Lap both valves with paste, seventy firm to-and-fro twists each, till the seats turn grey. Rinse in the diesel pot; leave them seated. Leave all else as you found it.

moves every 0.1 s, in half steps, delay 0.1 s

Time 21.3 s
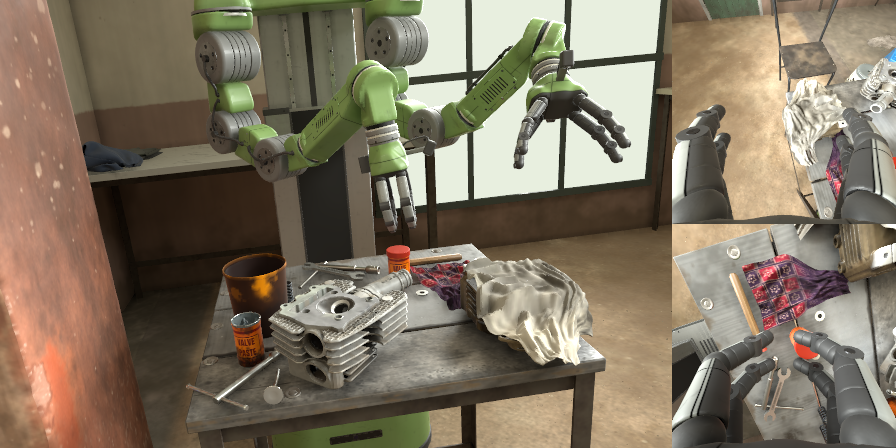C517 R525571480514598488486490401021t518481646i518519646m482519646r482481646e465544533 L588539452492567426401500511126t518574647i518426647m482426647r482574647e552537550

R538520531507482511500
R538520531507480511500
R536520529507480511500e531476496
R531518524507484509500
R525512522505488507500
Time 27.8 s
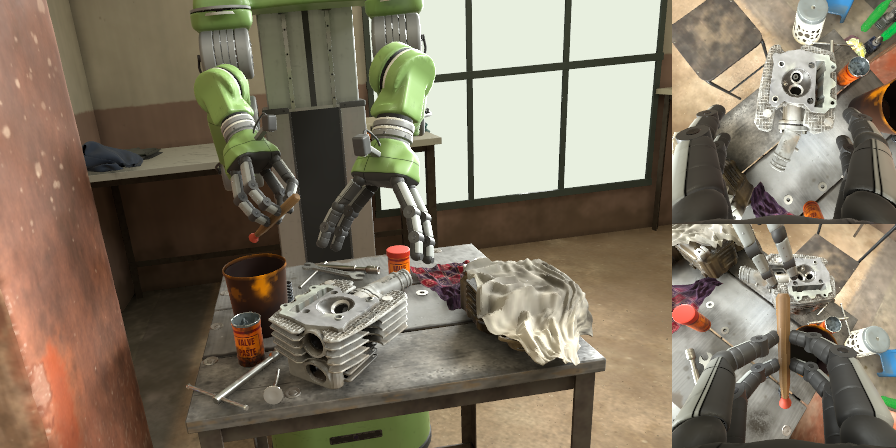C517 R468552450535577448428486432007t518489646i518512646m482512645r482489645e439550544 L506560418475589462417501556126t518574647i518426647m482426647r482574647e529524516

R404456463488524484500 L490500497
R404454463488524484500 L502498502
R404452465488526484500
R404456465490524484500e487492488 Le501514496
R404458467490524484500
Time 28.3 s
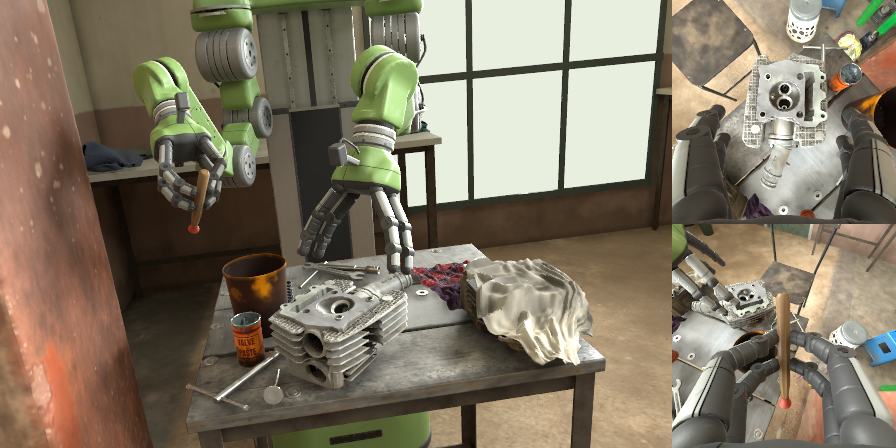C517 R441539438533566432413493451007t518489646i518512646m482512645r482489645e433547539 L500561415475590465419500558126t518574647i518426647m482426647r482574647e527521512

R415462472491520489500
R434470481493516491500
R465482491495510495500
R490492499
hold
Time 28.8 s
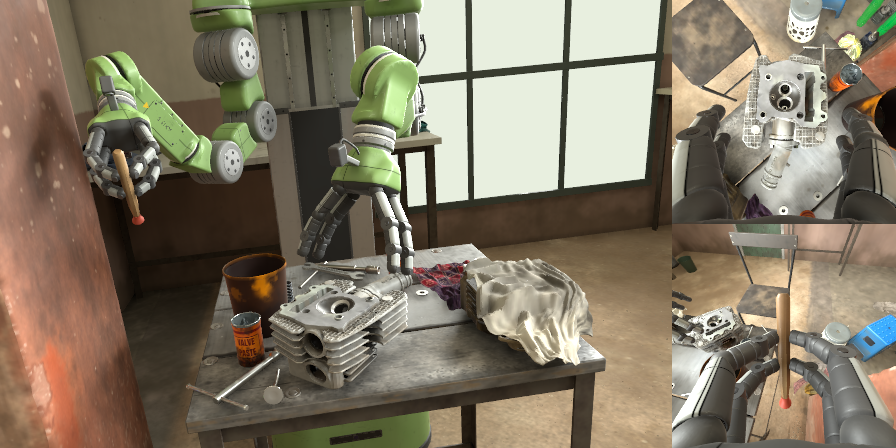C517 R421531431528558423406500466007t518489646i518512646m482512645r482489645e427544534 L500561415475590465419500558126t518574647i518426647m482426647r482574647e527523512

hold
hold
R502498502
R504498503 L502498502
R506498503 L504498503
hold
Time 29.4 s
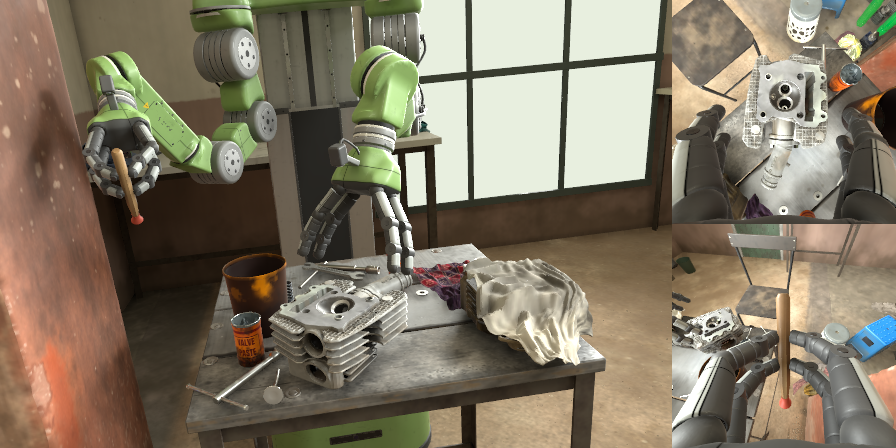C517 R421531431528557423406500466007t518489646i518512646m482512645r482489645e427544534 L500561415475590465419500558126t518574647i518426647m482426647r482574647e527523512

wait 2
Lt500502499i500498499m500498499r500502499
Lt500509496i500491496m500491496r500509496
Lt500518488i500481489m500481489r500519489
Lt500523483i500476484m500476484r500524484
Lt500520484i500479485m500479485r500521485
